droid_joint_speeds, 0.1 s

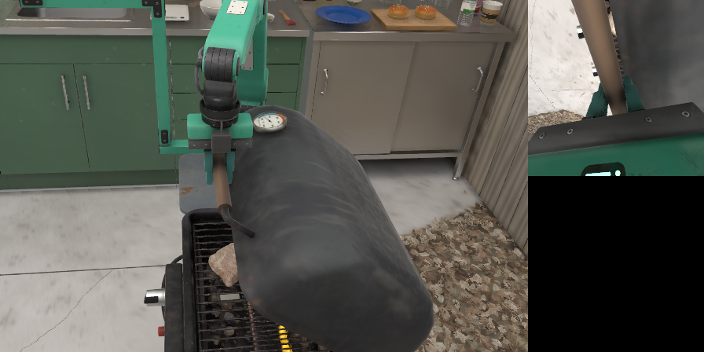R joints 14 18 77 84 -14, 461 -116 1132, 1 0 -100, 0 100 0, 25. Camera 1257 -181 1688, -81 15 -57, 14 99 6

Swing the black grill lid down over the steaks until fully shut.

[0.27, 0.19, 0.27, -0.47, -0.27, 1.00]
